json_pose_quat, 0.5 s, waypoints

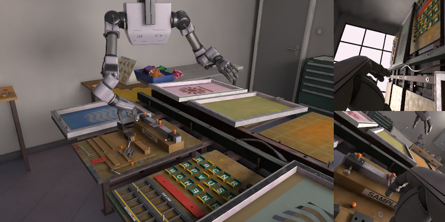R 513 -201 126, -4 13 -99, -17 98 14, 36, tips 15 12 124, 24 81 126, 5 44 74, -11 40 66, -27 37 60. L 426 413 282, 42 53 -74, -90 36 -26, 96, tips 15 12 123, 26 -105 124, 5 -106 125, -16 -106 122, -40 -102 103. Base. Camera 1779 -318 668, -90 23 -36, 25 97 0
{"right": {"position": [0.513, -0.201, 0.126], "rotation": [0.017, 0.085, -0.994, -0.067], "gripper": 0.036, "thumb": [0.015, 0.012, 0.124], "index": [0.024, 0.081, 0.126], "middle": [0.005, 0.044, 0.074], "ring": [-0.011, 0.040, 0.066], "little": [-0.027, 0.037, 0.060]}, "left": {"position": [0.426, 0.413, 0.282], "rotation": [0.351, -0.558, 0.747, 0.091], "gripper": 0.096, "thumb": [0.015, 0.012, 0.123], "index": [0.026, -0.105, 0.124], "middle": [0.005, -0.106, 0.125], "ring": [-0.016, -0.106, 0.122], "little": [-0.040, -0.102, 0.103]}, "base": [0.000, 0.000, 0.000]}

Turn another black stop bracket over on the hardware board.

{"right": {"position": [0.508, -0.217, 0.126], "rotation": [0.017, 0.100, -0.993, -0.067], "ring": [-0.012, 0.040, 0.066]}, "left": {"position": [0.427, 0.413, 0.282], "rotation": [0.351, -0.558, 0.746, 0.091]}}
